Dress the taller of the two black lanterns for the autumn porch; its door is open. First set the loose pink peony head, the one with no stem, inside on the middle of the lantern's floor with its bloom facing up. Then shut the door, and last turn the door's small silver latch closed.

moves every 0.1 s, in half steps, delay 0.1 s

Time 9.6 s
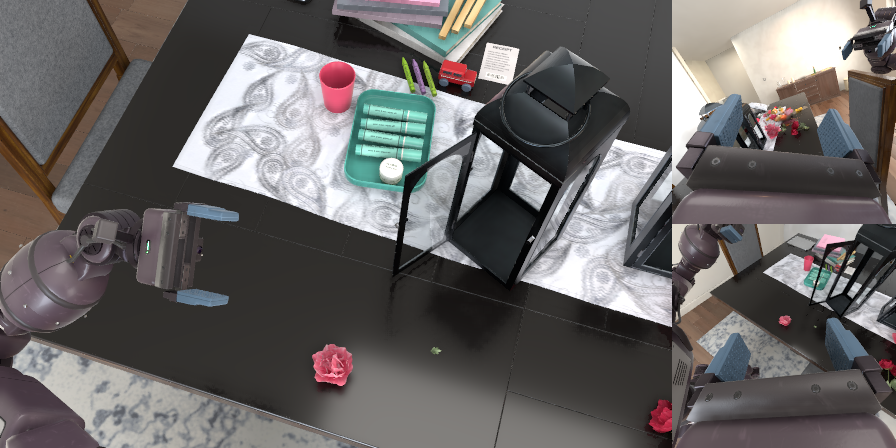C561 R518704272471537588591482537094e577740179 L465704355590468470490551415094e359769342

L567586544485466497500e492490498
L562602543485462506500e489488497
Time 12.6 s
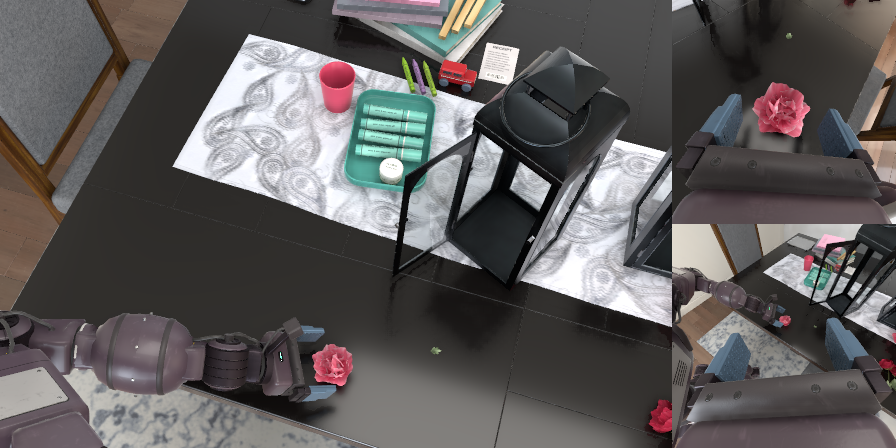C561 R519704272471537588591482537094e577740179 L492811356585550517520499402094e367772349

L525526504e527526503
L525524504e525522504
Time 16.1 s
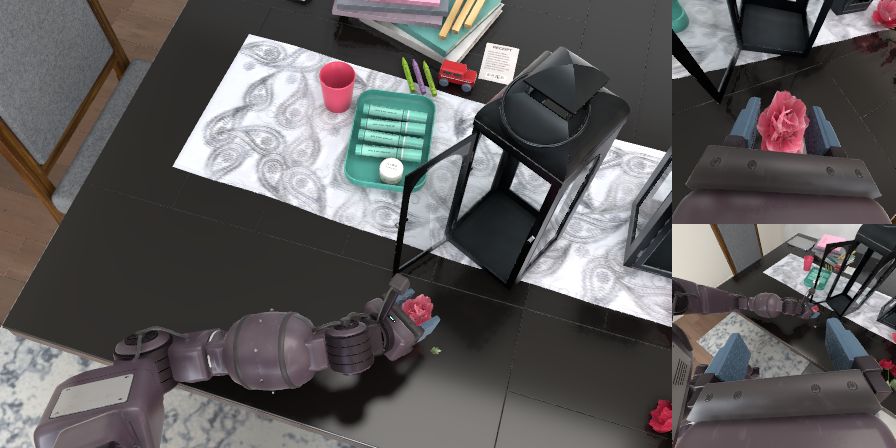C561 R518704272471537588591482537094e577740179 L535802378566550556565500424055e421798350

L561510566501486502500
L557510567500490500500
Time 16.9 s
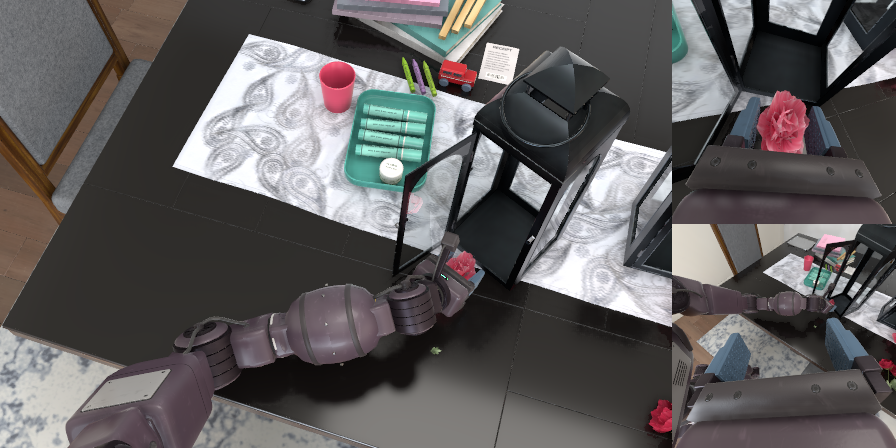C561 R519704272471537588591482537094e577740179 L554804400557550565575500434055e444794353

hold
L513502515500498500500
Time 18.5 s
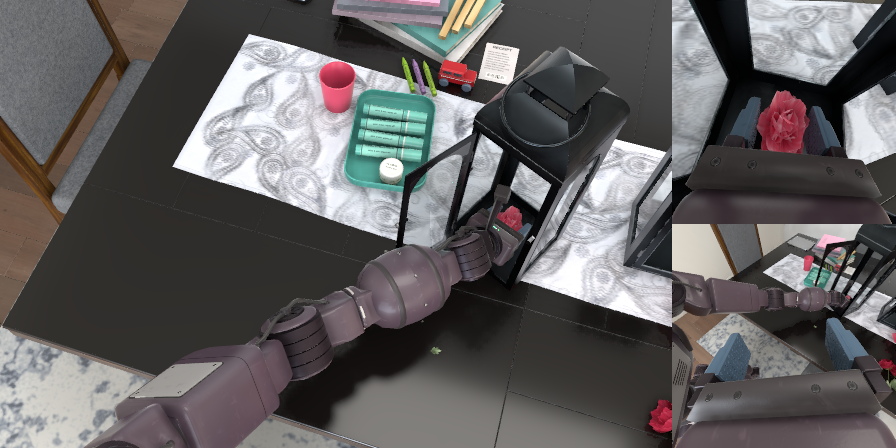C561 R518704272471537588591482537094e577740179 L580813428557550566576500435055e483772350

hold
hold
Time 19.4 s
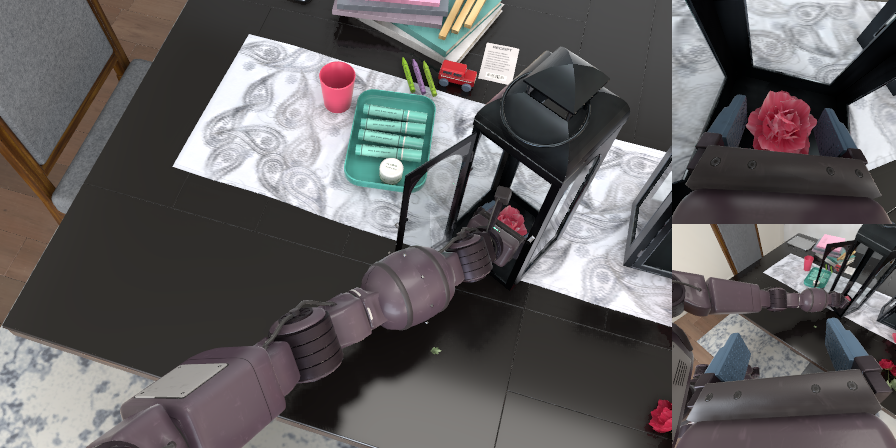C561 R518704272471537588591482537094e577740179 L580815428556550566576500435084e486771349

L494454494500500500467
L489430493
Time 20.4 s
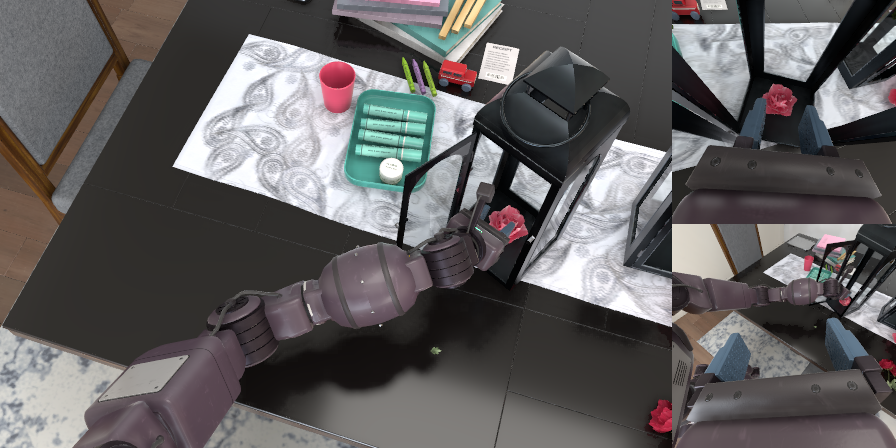C561 R519704272471537588591482537094e577740179 L565787411556550566576500435042e457783358

L415470424500488500490e435532496
L413468430500482500500e447528491
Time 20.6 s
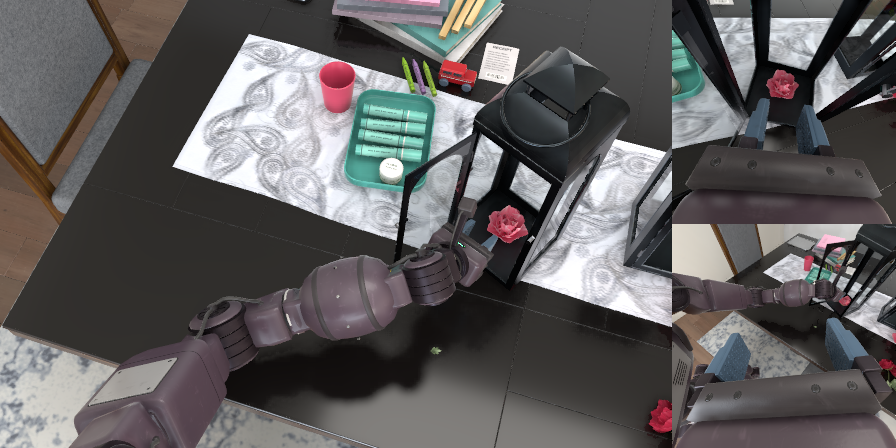C561 R518704272471537588591482537094e577740179 L556785403555550567577500436036e450787358

L412466435498478501490e457524490
L406458445498474501500e463518491
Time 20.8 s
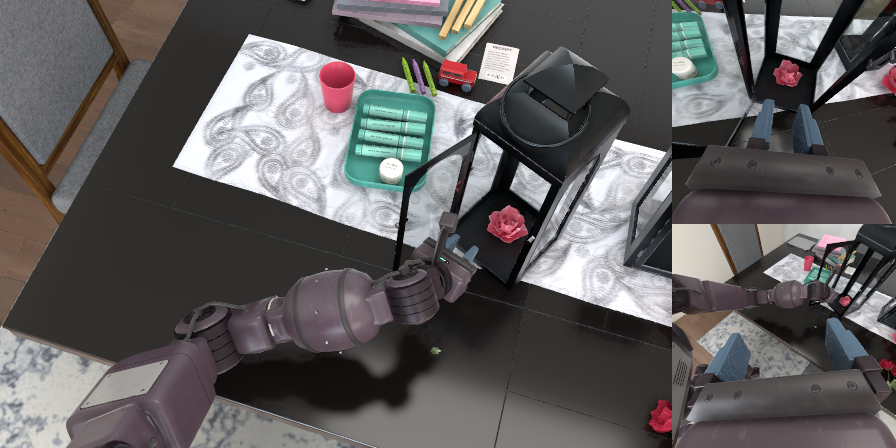C561 R519704272471537588591482537094e577740179 L548781396551550570581500441026e444790357

L401458460500472500493e466512497
L399456496500470500500e459502505
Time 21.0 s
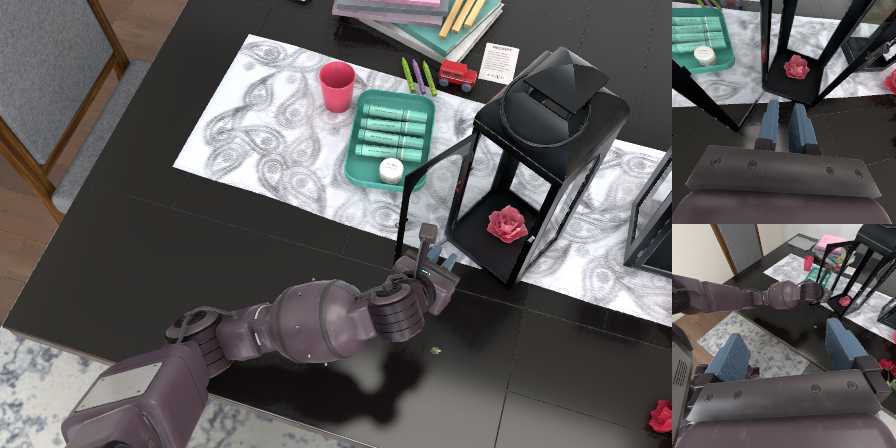C561 R518704272471537588591482537094e577740179 L539777389546550574585500447016e440791356

L399458528500472500500e455492514
L404458558500474500500e454482520
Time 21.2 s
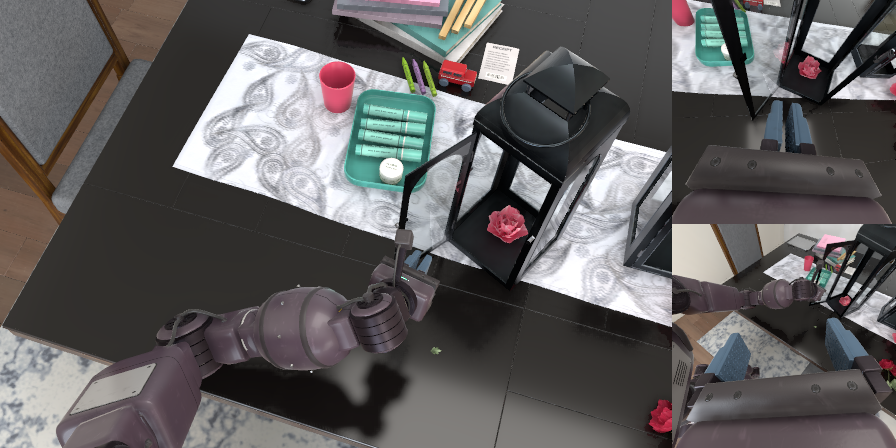C561 R519704272471537588591482537094e577740179 L529773387538550578590500456009e436792357

L416464571498476501491e457478522
L449458580498478501500e487470526
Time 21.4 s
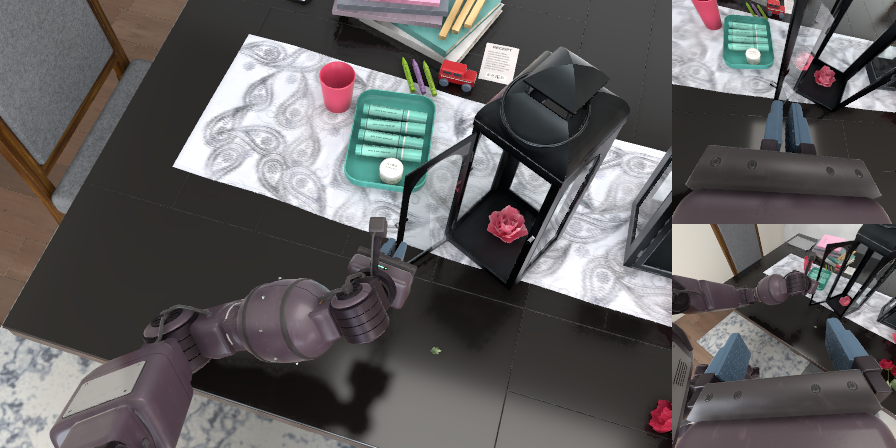C561 R518704272471537588591482537094e577740179 L519768392531550581593500464009e431791358

L485452578500480500500e519464526
L524450565501484502500e552460526
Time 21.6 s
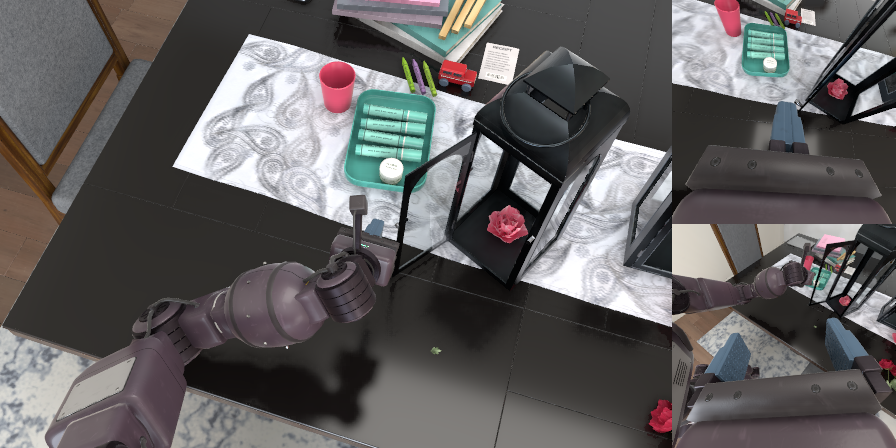C561 R518704272471537588591482537094e577740179 L512764400525550583596500471000e428788361

L550456543501490502500e568462518
L558470508
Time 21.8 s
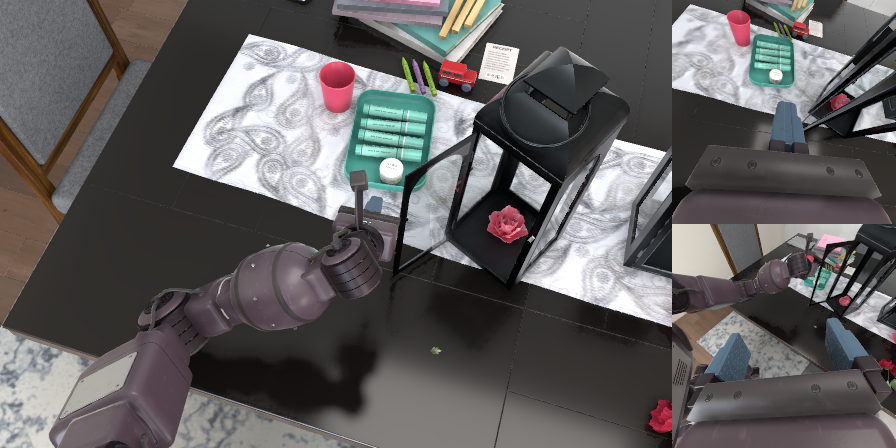C561 R518704272471537588591482537094e577740179 L514759407520550584597500477000e433784363

L553486479502498499500
L544498461
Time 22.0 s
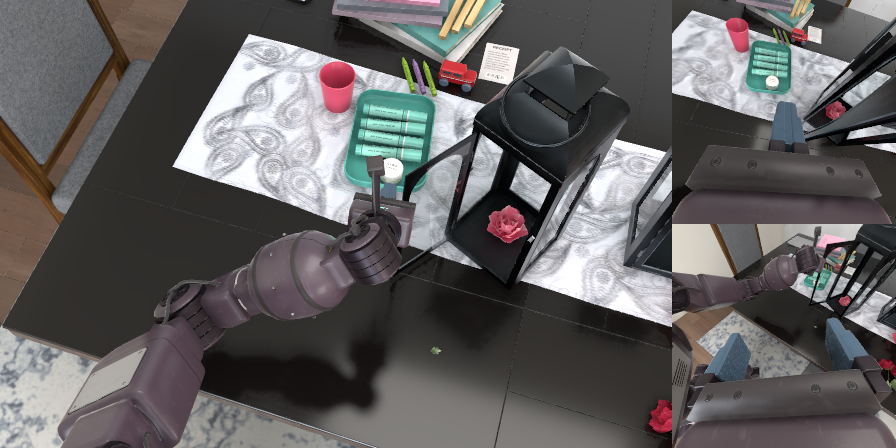C561 R518704272471537588591482537094e576740179 L519755409518550585598500479000e440781365

L544500456502502499500
L551506452508512498500
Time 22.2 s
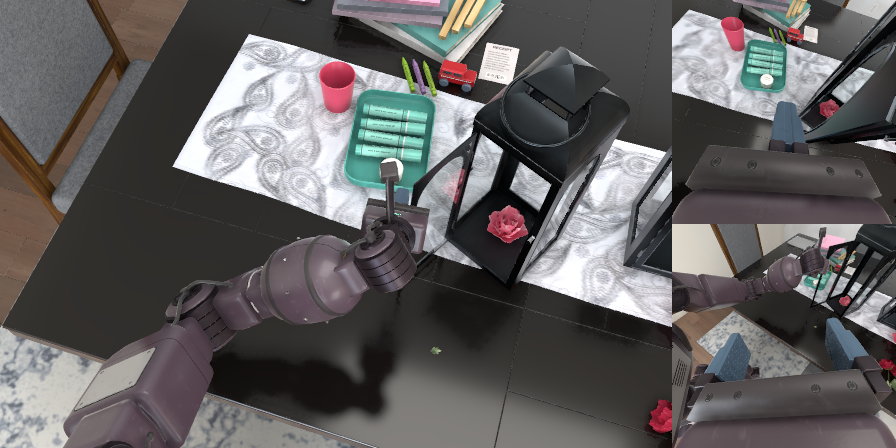C561 R518704272471537588591482537094e576740179 L524755405518550585598500479000e444781364

L555512447516520495500
L561524446521526492500
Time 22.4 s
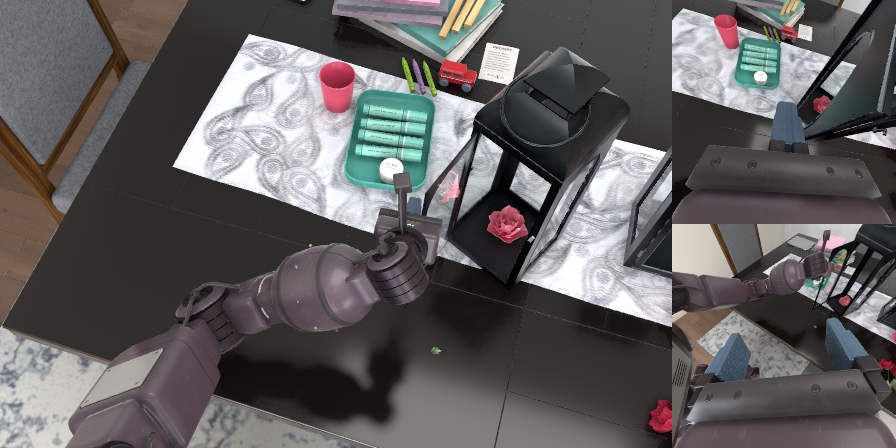C561 R519704272471537588591482537094e576740179 L529755401521548585597500476000e447781363

L566530450524530489500e499528482
L573528463525532488500e500524484
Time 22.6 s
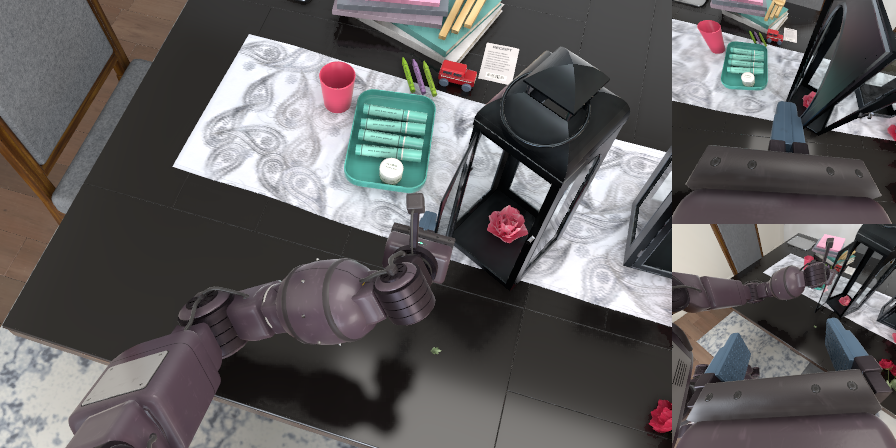C561 R518704272471537588591482537094e576740179 L535757395529541587595500468000e448782362

L579520477525532488500
L583506496524532486500
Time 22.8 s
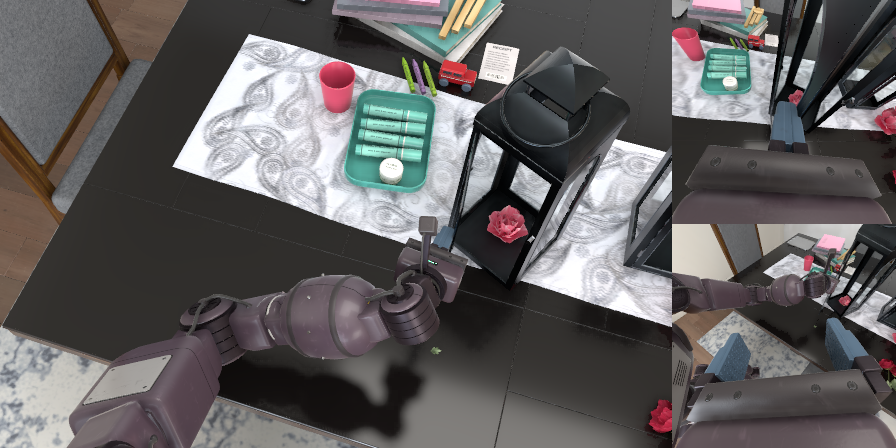C561 R519704272471537588591482537094e577740179 L542761391540532586591500458000e448785360

L585500507523532484500
L585494520521530484500
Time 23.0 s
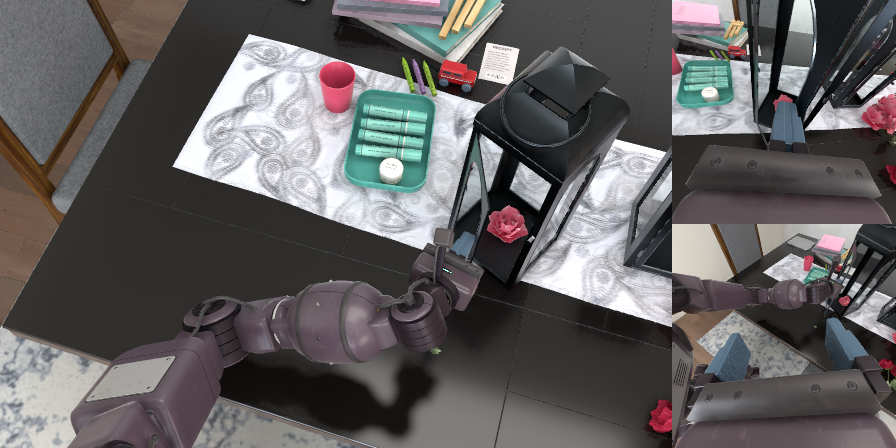C561 R518704272471537588591482537094e577740179 L551762391550523583586500448000e449785360

L580492528519528485500
L564488528515522487500
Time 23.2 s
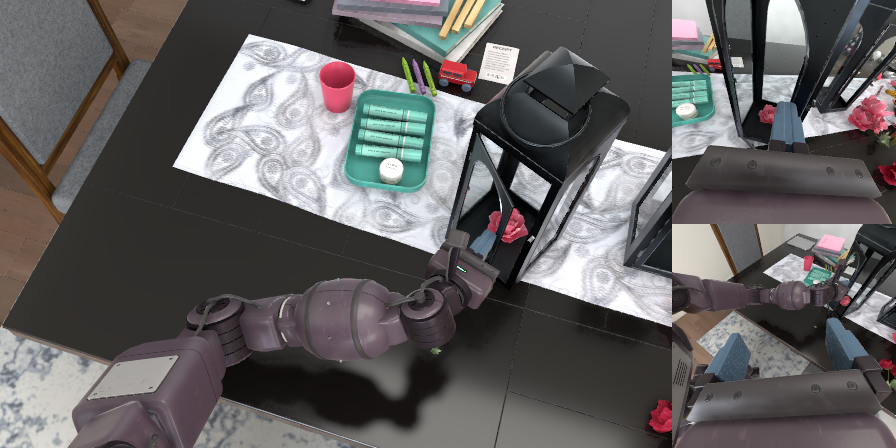C561 R518704272471537588591482537094e577740179 L560762392560514579580500440000e451784360

L551490524510516490500
L539492517506510494500
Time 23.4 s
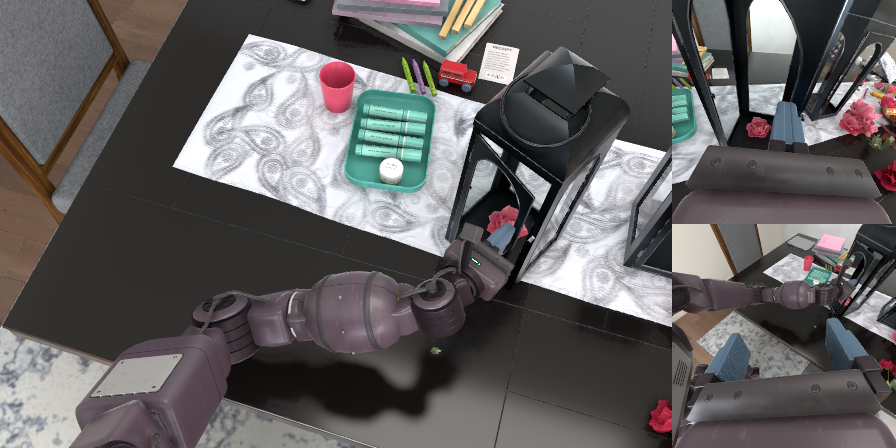C561 R518704272471537588591482537094e577740179 L566761395566507575575500434000e453782360

L530496513
L517498506
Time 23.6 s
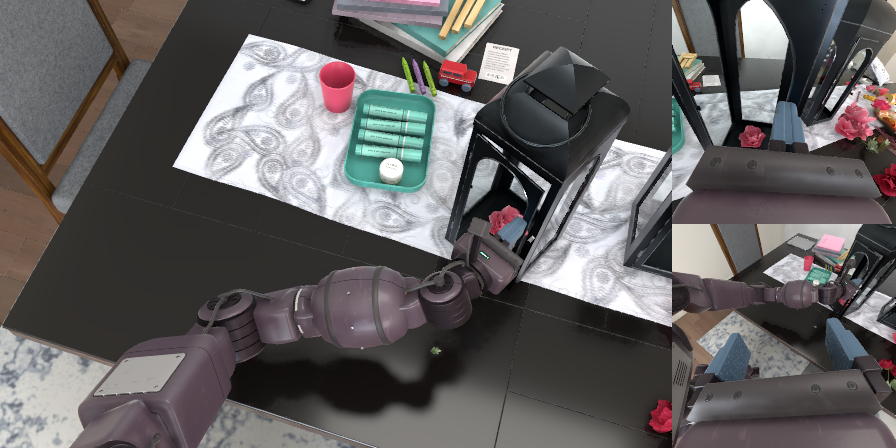C561 R518704272471537588591482537094e577740179 L571760397569504572572500431000e456781360

hold
L499502498
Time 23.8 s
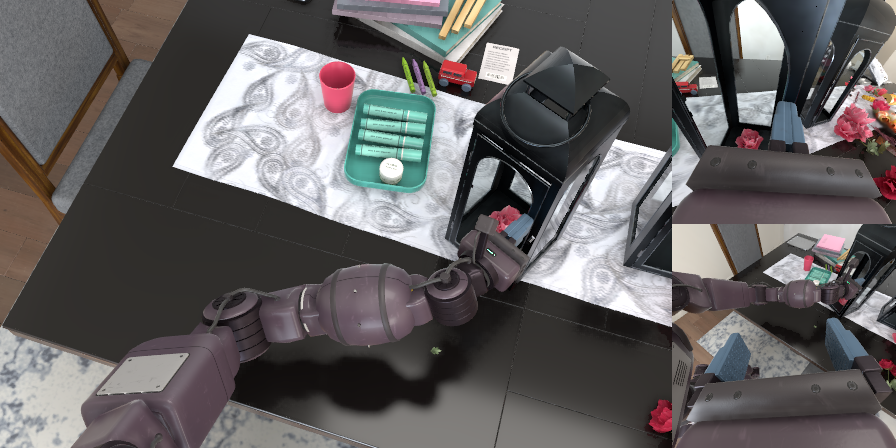C561 R519704272471537588591482537094e577740179 L573759398570503572572500430000e458780360

L493500492
L489500485495500496500
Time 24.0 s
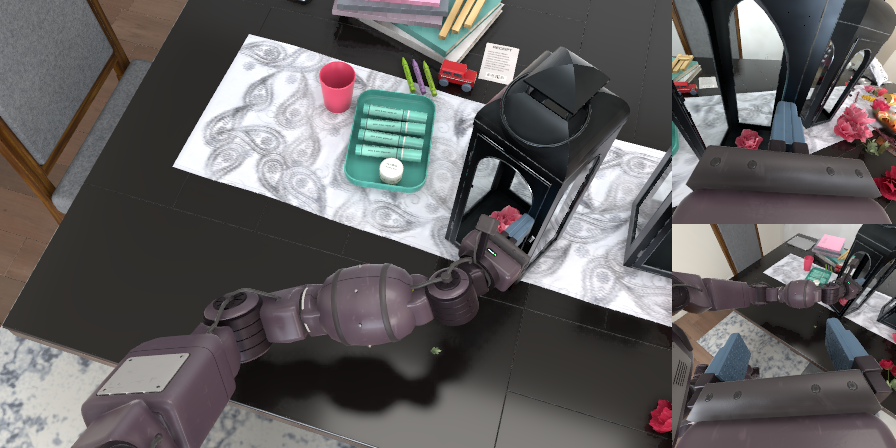C561 R518704272471537588591482537094e577740179 L573760398570503572572500430000e458780360

L488500479492498493500
L489502469486498487500
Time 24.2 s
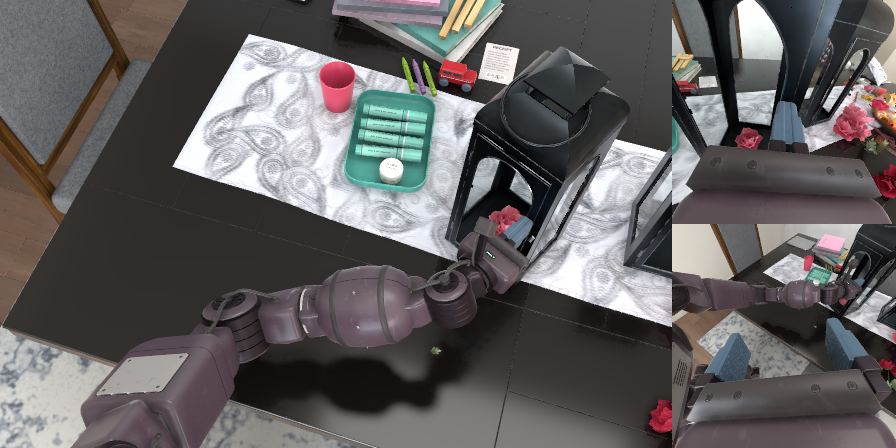C561 R518704272471537588591482537094e577740179 L572760397570503572572499430000e457781360

L495504464483498482500
L508508461481500479500e515536462
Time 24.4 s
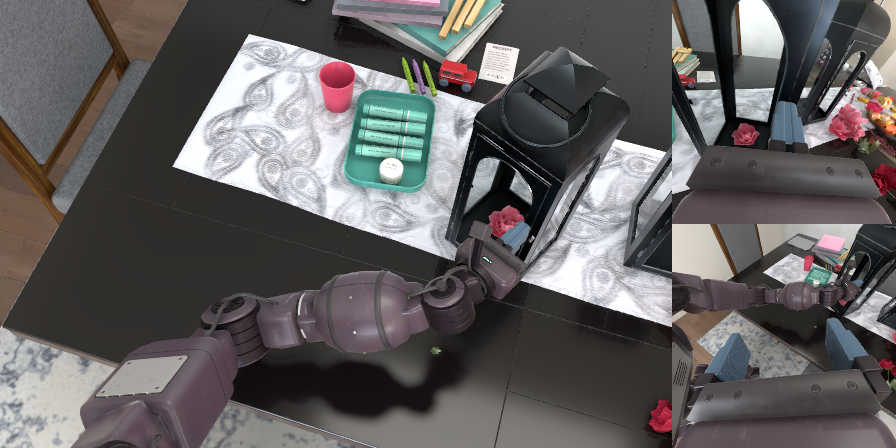C561 R518704272471537588591482537094e577740179 L571760394569504572572493431000e456783359

L519514466479500480500e525534456
L522514474483500482500
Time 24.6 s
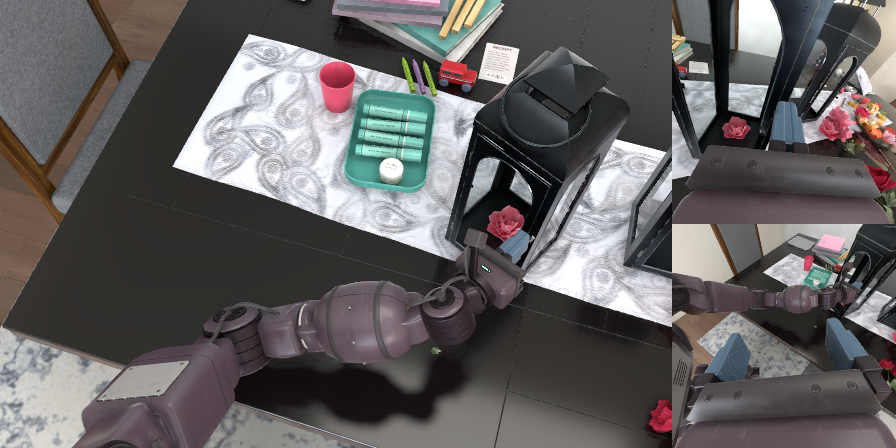C561 R518704272471537588591482537094e577740179 L571761390569503572571483432000e458787355

L519512480486498487500
L512506489493498492500
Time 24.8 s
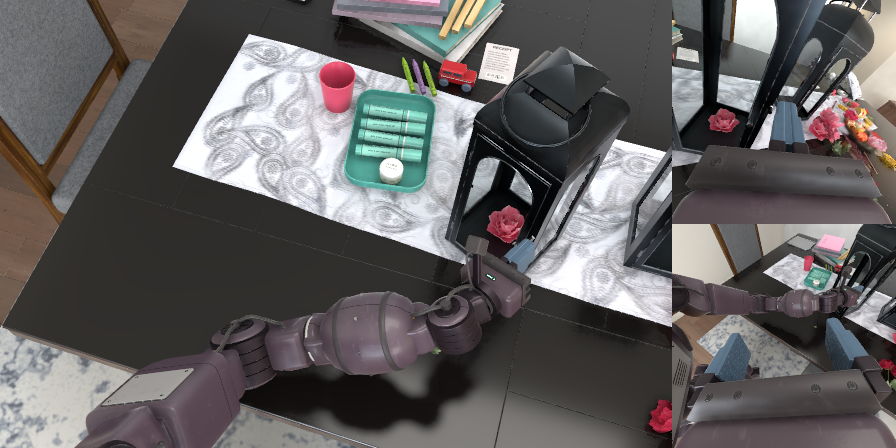C561 R518704272471537588591482537094e577740179 L574762387570503572570474433000e460790351

L506502494495500496500
hold
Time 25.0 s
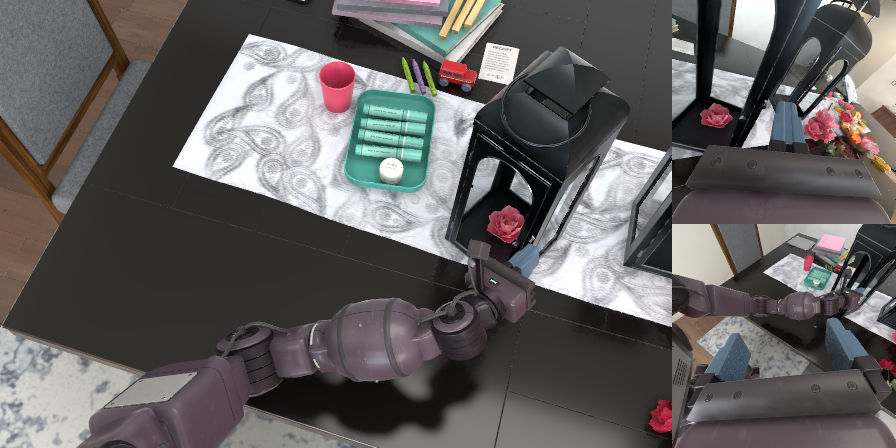C561 R518704272471537588591482537094e577740179 L575763385569504572570470435000e462791349

L498500501500500500500
hold
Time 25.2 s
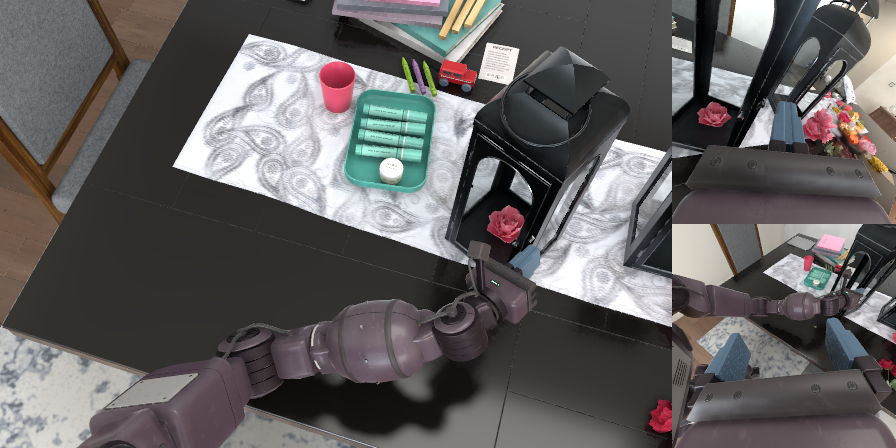C561 R518704272471537588591482537094e577740179 L575763385569504572569469435000e462791349

L500500500
hold
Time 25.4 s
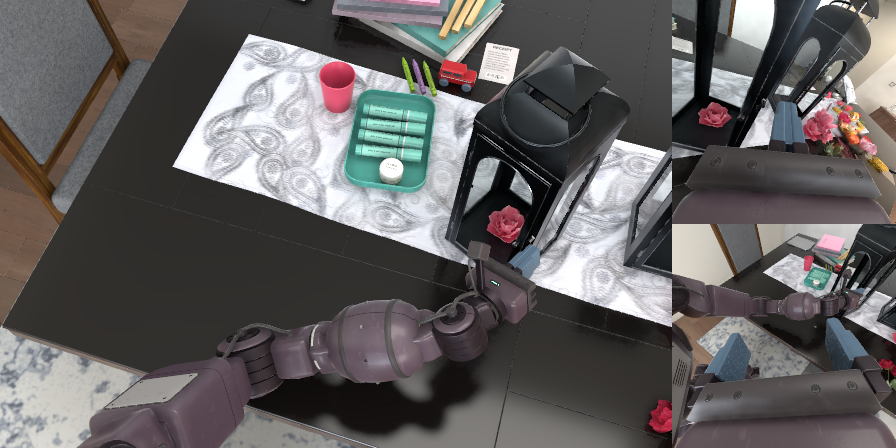C561 R518704272471537588591482537094e577740179 L575763385569503572569469435000e462791349

hold
L500498504494500494500
L501498509489500488500
L502498515480500481500
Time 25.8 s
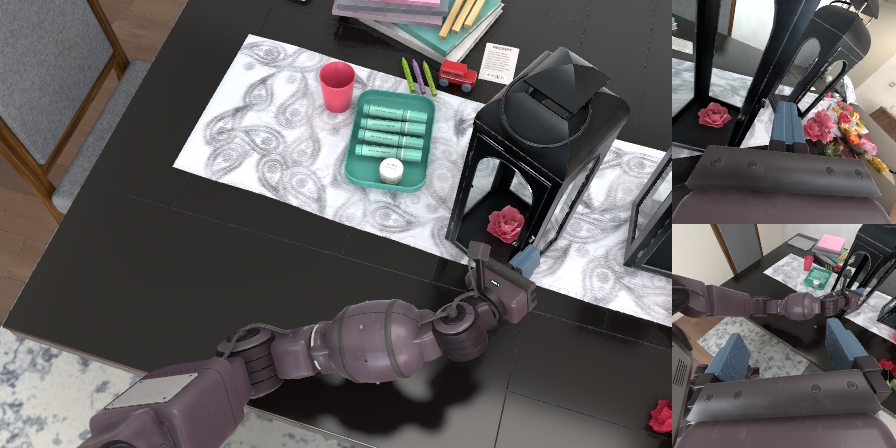C561 R518704272471537588591482537094e577740179 L575763386569503572569468435000e462791348

L501496518475500477500
L501496522473498474500
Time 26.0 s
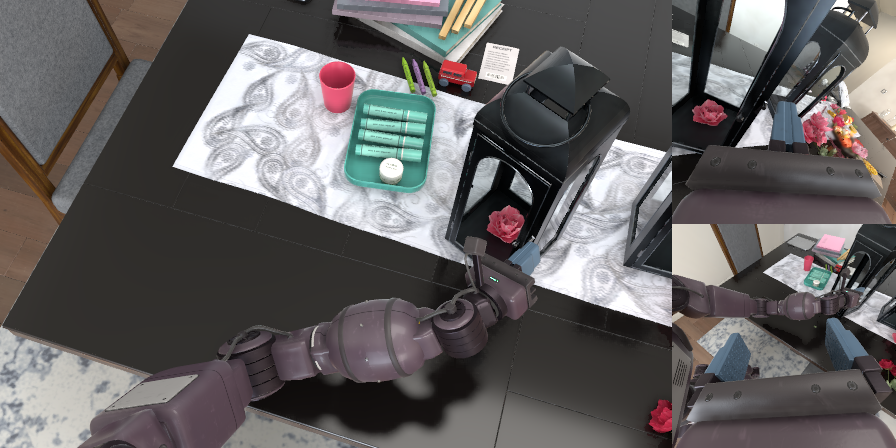C561 R518704272471537588591482537094e577740179 L575763387570504572567460437000e463792347

L502498524476498475500
L507502524482498480500
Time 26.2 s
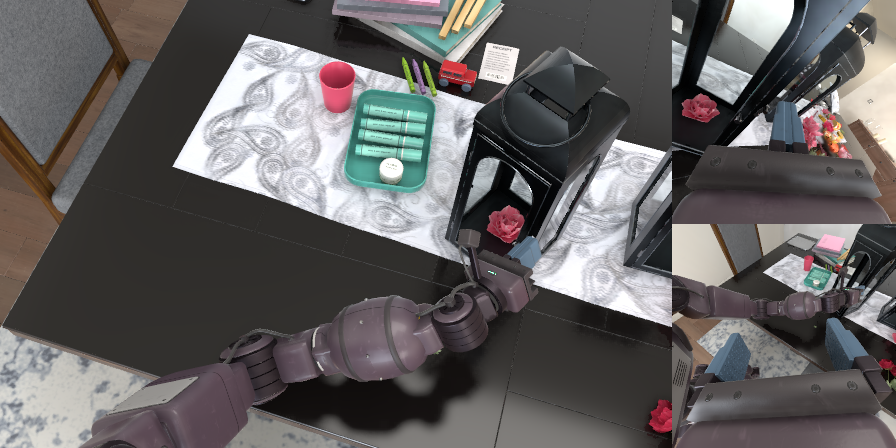C561 R518704272471537588591482537094e577740179 L575762389570504572563448442000e464793346

L506502522488500486500
L501504518490500490500
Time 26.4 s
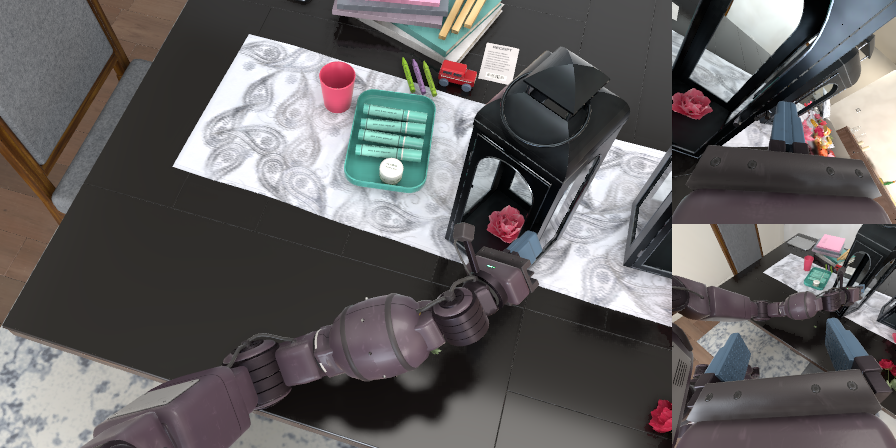C561 R518704272471537588591482537094e577740179 L576762391569503572559439446000e465793344

L494504513491500492500
L488504511490500490500
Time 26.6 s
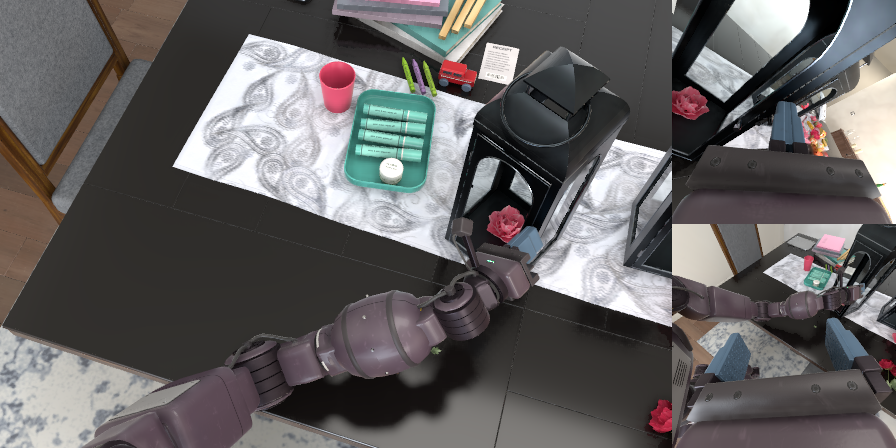C561 R518704272471537588591482537094e577740179 L576763394569503572556435449000e466793344

L486502512485498486500
L486506512481498483500
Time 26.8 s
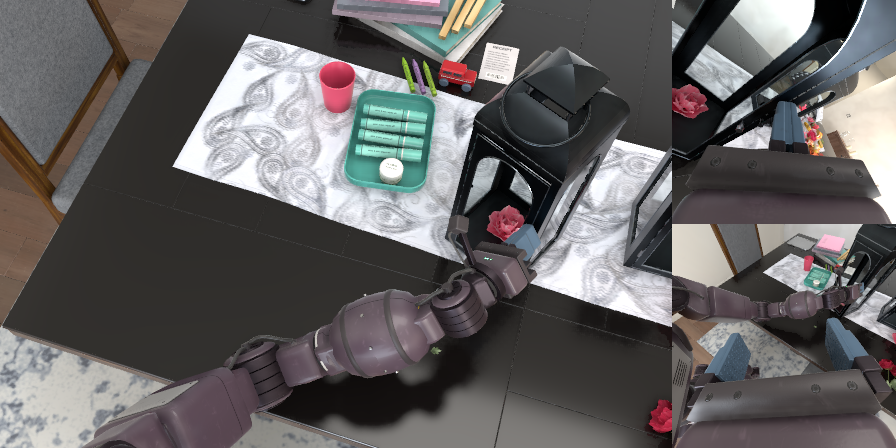C561 R518704272471537588591482537094e577740179 L575763395570503572554432451000e465794344

L488508511481500483500
L488510511483500482500
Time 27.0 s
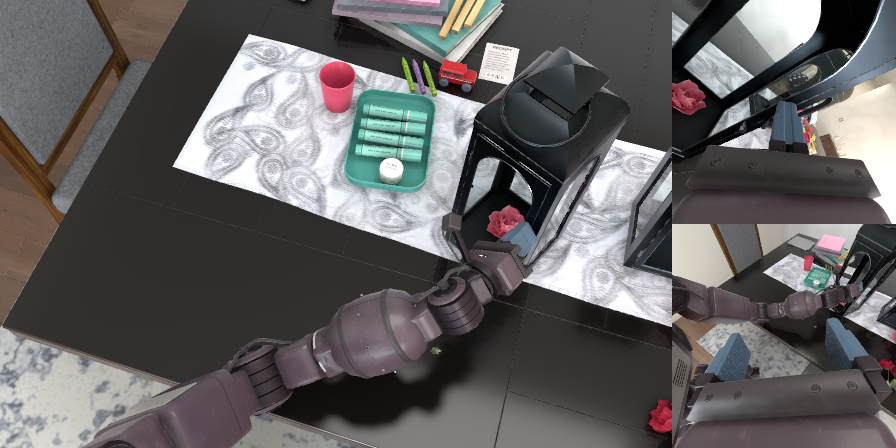C561 R518704272471537588591482537094e576740179 L574763396569504572550425456000e465795342

L488508511482498480500
L490512510480498481500
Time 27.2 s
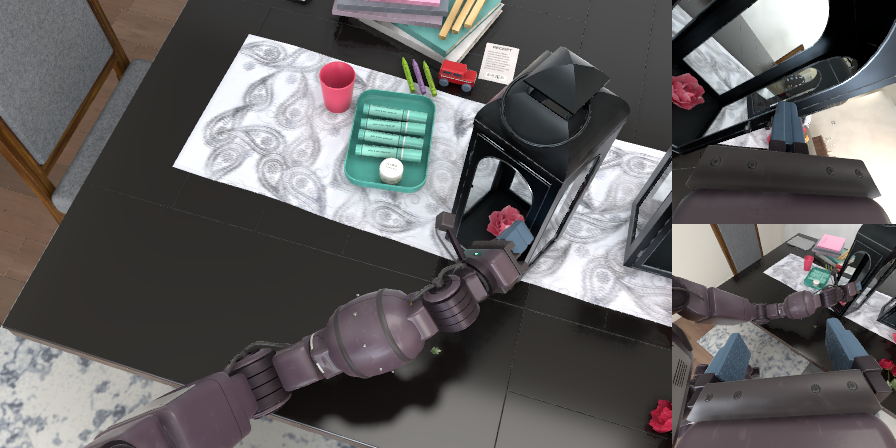C561 R519704272471537588591482537094e577740179 L573764397570504572545420460000e464796341

L492514509480500481500
L493516508483500482500
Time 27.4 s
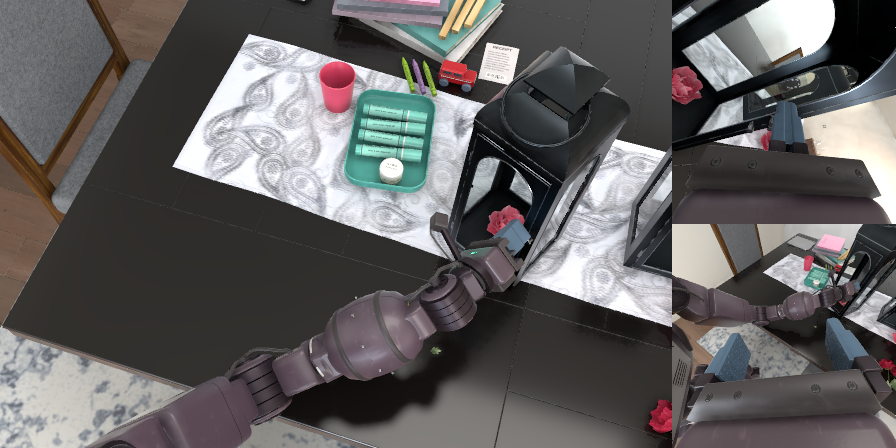C561 R518704272471537588591482537094e577740179 L571765398569504572540415466000e464798339

L496514505484500484500
L497508502490498490500
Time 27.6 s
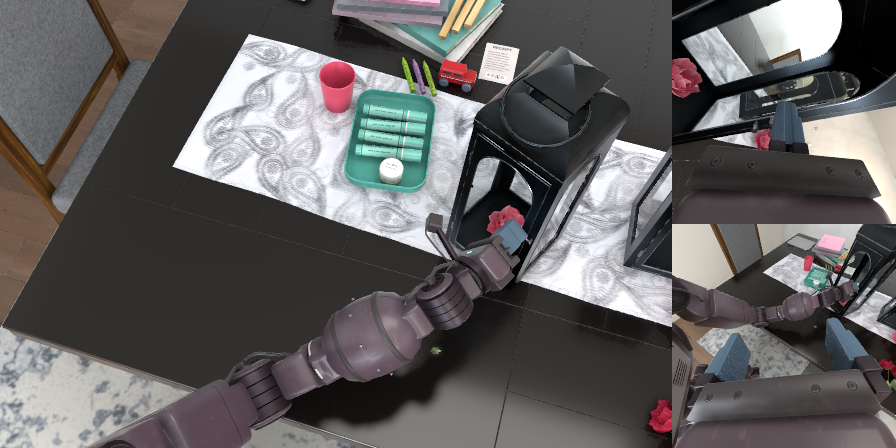C561 R518704272471537588591482537094e577740179 L571767399570504572534410472000e464799337

hold
L502496499499500498500
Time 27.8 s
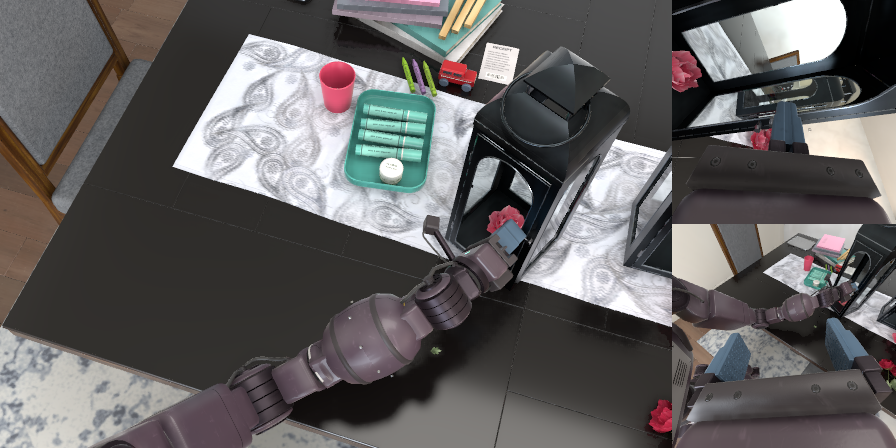C561 R518704272471537588591482537094e577740179 L570768399569504572530408476000e465800336

L500488493500500500500
L489482476506500506500
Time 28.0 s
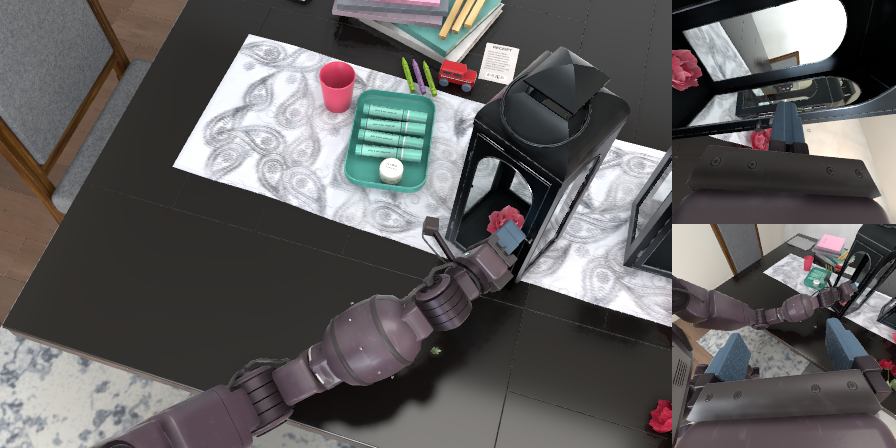C561 R518704272471537588591482537094e577740179 L570768399569504572529407476000e465800335

L473482460511500512524e476514498
L459480450516502521500e464514505
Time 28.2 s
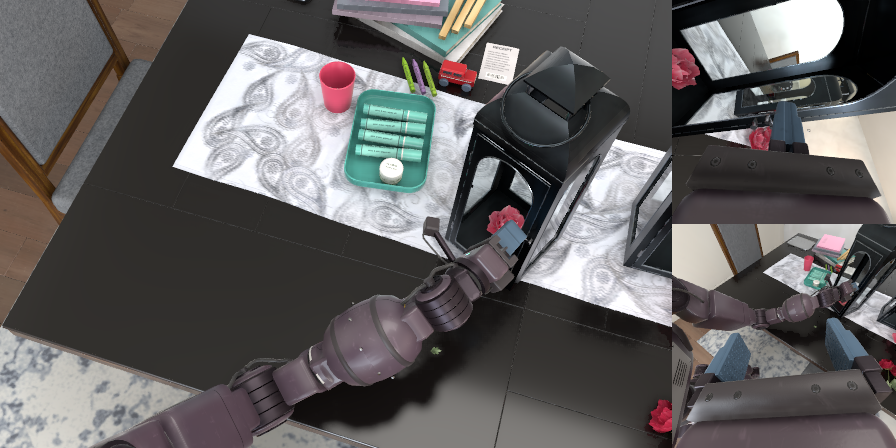C561 R519704272471537588591482537094e577740179 L570766397569504572531408475000e464800336

L456476447519502526540e459508517
L456470447521502529540
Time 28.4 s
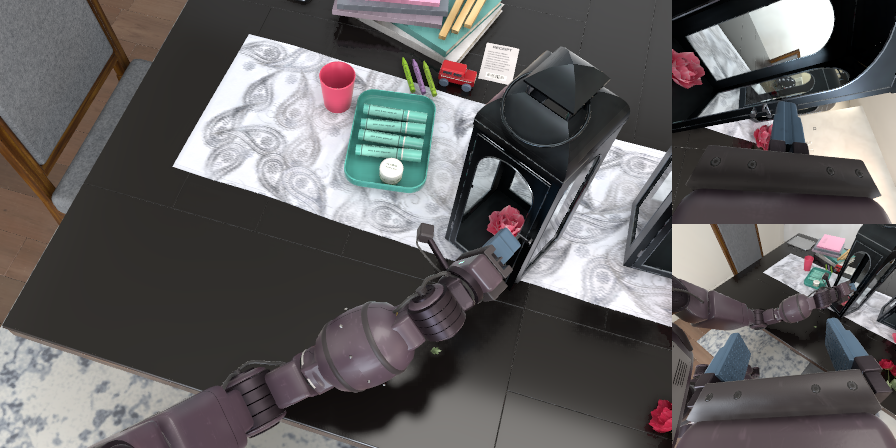C561 R518704272471537588591482537094e577740179 L566765392569504572536412470000e461802336

L455472450520502530540
L458470451520502530540
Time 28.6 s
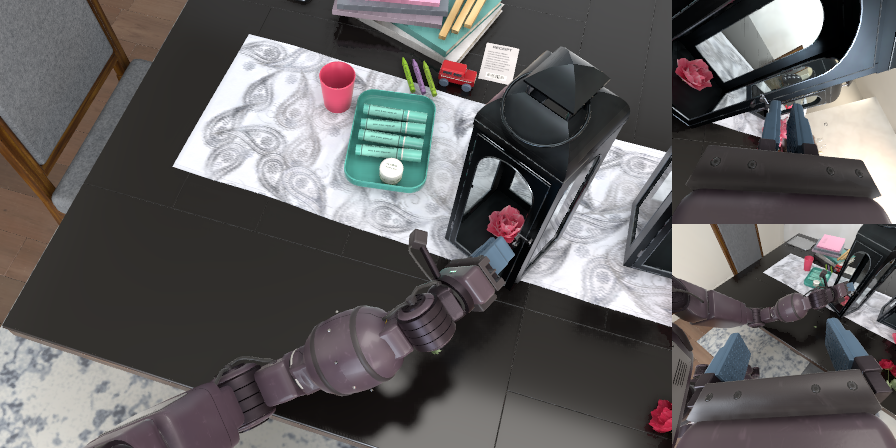C561 R518704272471537588591482537094e577740179 L562761387569506572545418464019e457802338

L458472455520502530540
L464474461518504527540
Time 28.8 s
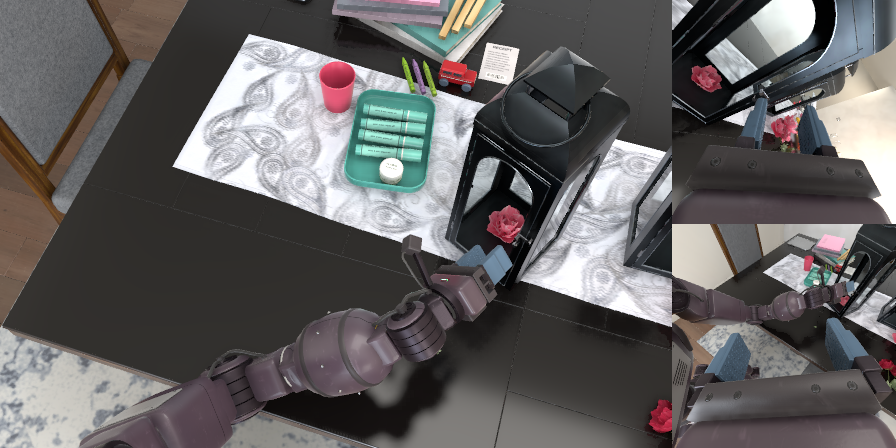C561 R518704272471537588591482537094e577740179 L557758382569509572553426458048e453801341

L471480470514504520532
L486490483509502511500
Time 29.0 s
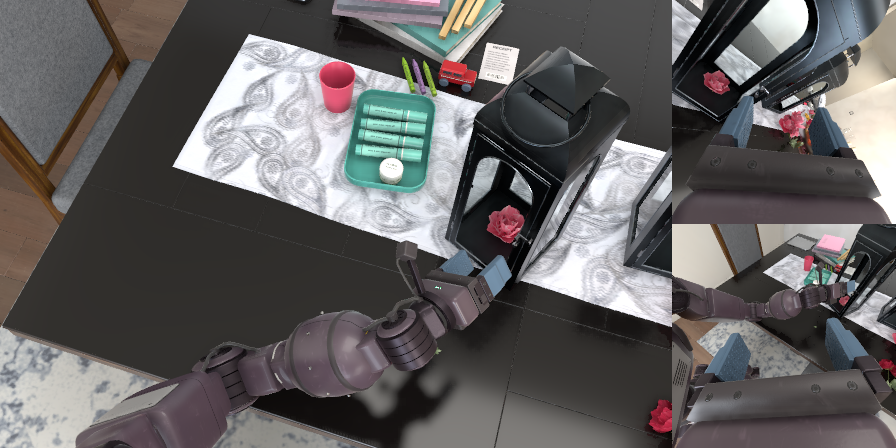C561 R518704272471537588591482537094e577740179 L553755377569511572559434453077e451800344

hold
L500500500
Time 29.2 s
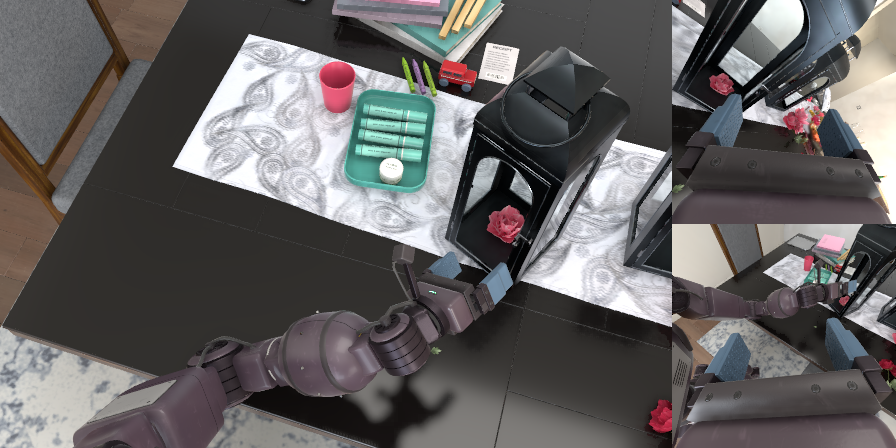C561 R518704272471537588591482537094e577740179 L552754375569512571562438451094e449799346

hold
hold
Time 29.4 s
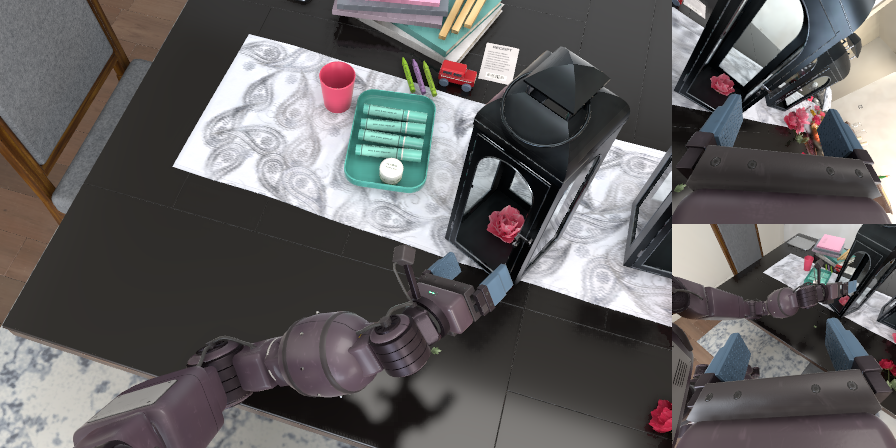C561 R519704272471537588591482537094e577740179 L552754375569512571562439450094e449799346

hold
hold
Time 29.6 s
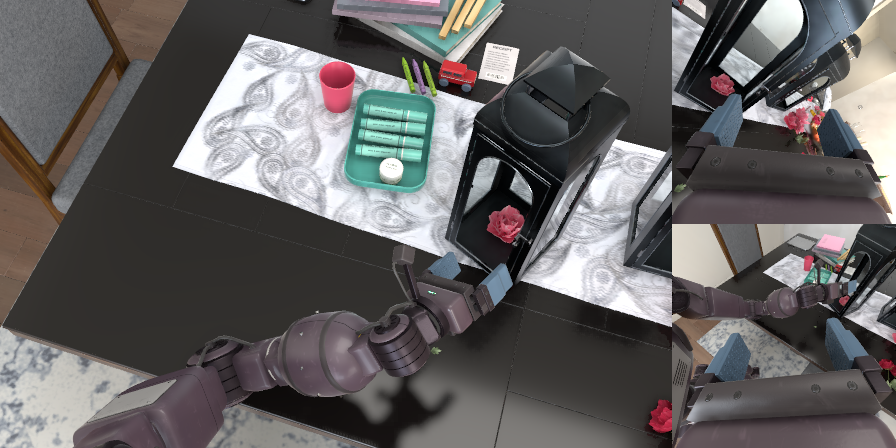C561 R518704272471537588591482537094e577740179 L551754375569512571562439450094e449799346

hold
hold
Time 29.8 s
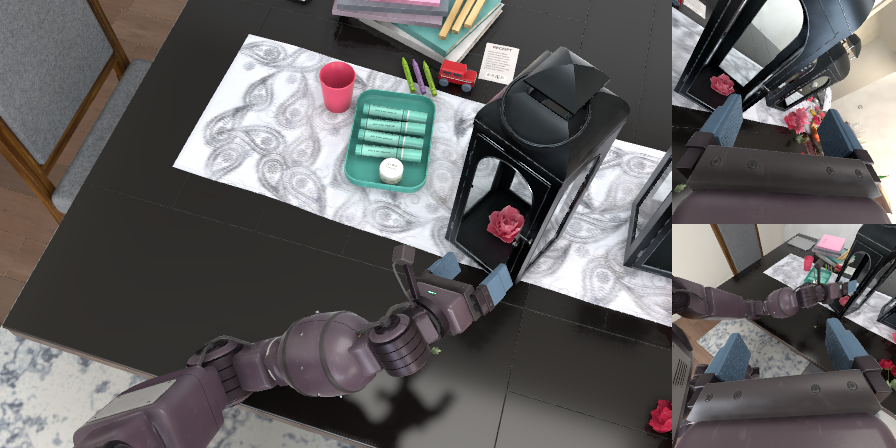C561 R518704272471537588591482537094e577740179 L552754375569512571562439451094e449799346

hold
hold
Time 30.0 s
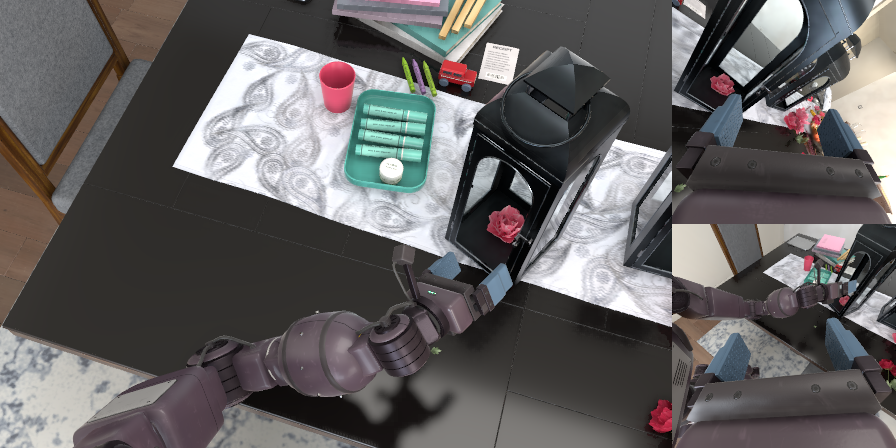C561 R518704272471537588591482537094e577740179 L552754375569512571562439451094e449799346

hold
hold
